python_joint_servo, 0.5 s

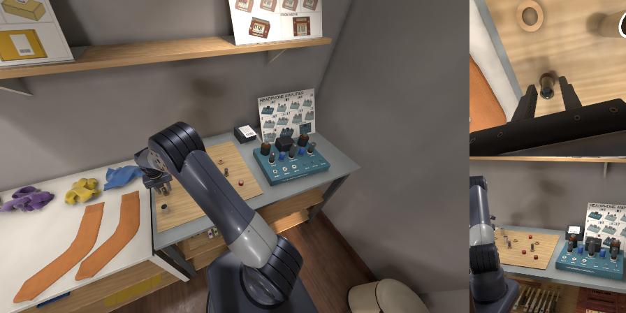R joints -30 56 66 0 58 26, 539 281 895, 0 0 -100, 7 -100 -1, 38. Torso joints 540. Base. Camera 16 125 1567, 65 -26 -72, -37 -93 0
arm.servo_j([-0.527, 0.978, 1.153, 0.007, 1.009, 0.456])
arm.gripper.move(0.038)
torso.move(0.540)
base.move(0.000, 0.000, 0.000)

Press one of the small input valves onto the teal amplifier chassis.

arm.servo_j([-0.527, 0.982, 1.153, 0.006, 1.005, 0.457])
arm.gripper.move(0.009)
